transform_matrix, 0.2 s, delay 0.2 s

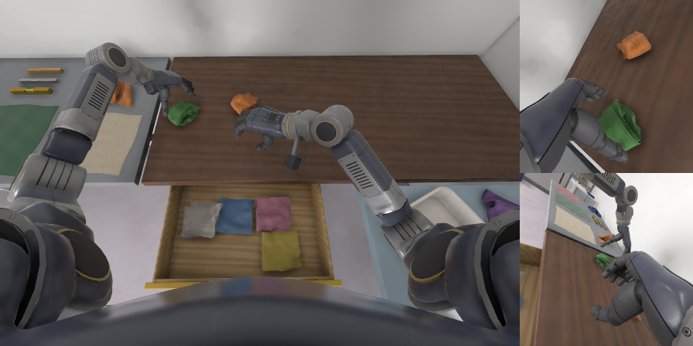R 441 29 932, 17 35 -92, 41 82 39, 50, tips 15 14 124, 21 79 125, 4 80 125, -13 80 122, -28 82 109. L 631 274 878, -1 0 -100, -76 65 1, 96, tips 15 13 123, 21 -104 125, 4 -106 126, -13 -106 122, -28 -104 102. Base. Head 0 63. Camera 97 1 1413, 45 0 -89, 0 -100 0
right matrix: -0.895 0.413 0.170 0.441 0.447 0.822 0.353 0.029 0.006 0.392 -0.920 0.932; gripper: 0.050; thumb: 0.015 0.014 0.124; index: 0.021 0.079 0.125; middle: 0.004 0.080 0.125; ring: -0.013 0.080 0.122; little: -0.028 0.082 0.109
left matrix: -0.650 -0.760 -0.007 0.631 -0.760 0.650 0.001 0.274 0.003 0.006 -1.000 0.878; gripper: 0.096; thumb: 0.015 0.013 0.123; index: 0.021 -0.104 0.125; middle: 0.004 -0.106 0.126; ring: -0.013 -0.106 0.122; little: -0.028 -0.104 0.102
base: 0.000 0.000 0.000
head: 0.001 1.101

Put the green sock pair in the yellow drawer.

left matrix: -0.650 -0.760 -0.007 0.631 -0.760 0.650 0.001 0.275 0.003 0.006 -1.000 0.872; index: 0.021 -0.106 0.125; middle: 0.004 -0.107 0.126; ring: -0.013 -0.107 0.122; little: -0.028 -0.105 0.102
head: 0.000 1.101
